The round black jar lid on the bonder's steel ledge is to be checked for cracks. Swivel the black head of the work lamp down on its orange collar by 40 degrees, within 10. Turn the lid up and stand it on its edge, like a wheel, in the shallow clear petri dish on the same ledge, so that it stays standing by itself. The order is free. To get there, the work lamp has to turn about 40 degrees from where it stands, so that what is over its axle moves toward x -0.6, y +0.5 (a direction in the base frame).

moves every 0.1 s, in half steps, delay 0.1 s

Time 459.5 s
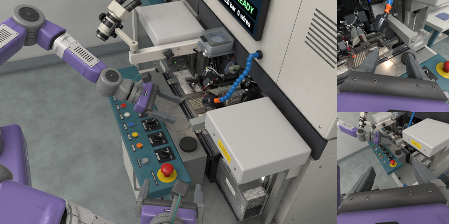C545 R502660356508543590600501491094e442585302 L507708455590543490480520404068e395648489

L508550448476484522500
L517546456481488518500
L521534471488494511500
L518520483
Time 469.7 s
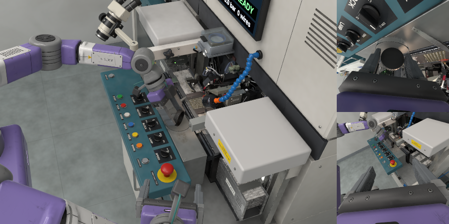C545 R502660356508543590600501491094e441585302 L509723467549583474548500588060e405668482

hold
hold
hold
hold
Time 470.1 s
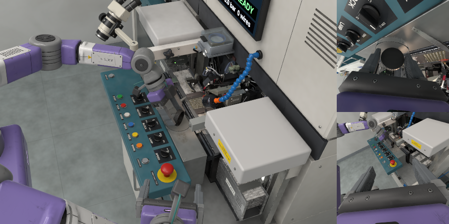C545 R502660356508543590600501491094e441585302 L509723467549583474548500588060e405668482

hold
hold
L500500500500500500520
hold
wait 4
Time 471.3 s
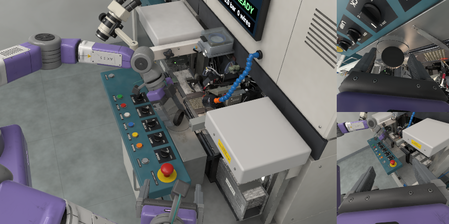C545 R502660356508543590600501491094e441585302 L508722467549583474548500588080e405667482

L480434513
L474426514
L475432512
L482448510
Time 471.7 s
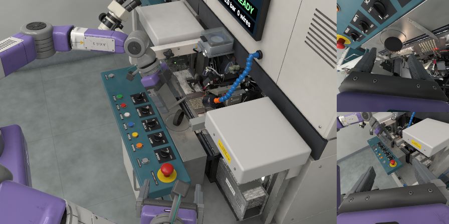C545 R502660356508543590600501491094e442585302 L503707470549583474547500588080e400660486

L488470507
L493486503
hold
hold
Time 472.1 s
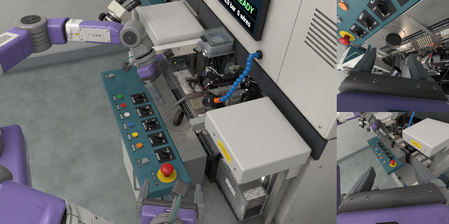C545 R502660356508543590600501491094e442585302 L501701471549583474548500588080e397655488

hold
hold
hold
hold
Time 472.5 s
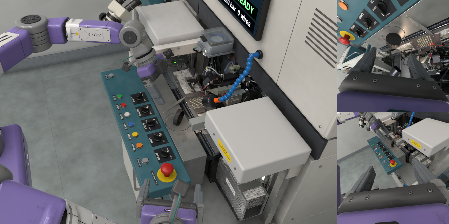C545 R502660356508543590600501491094e442585302 L501701471549583474548500588080e397655488

hold
hold
hold
hold
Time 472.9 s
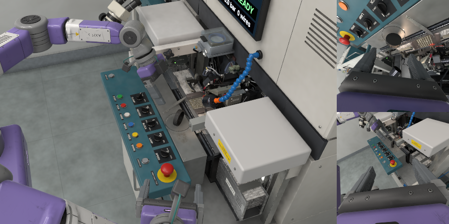C545 R502660356508543590600501491094e441585302 L501701471549583474548500588080e397655488

done
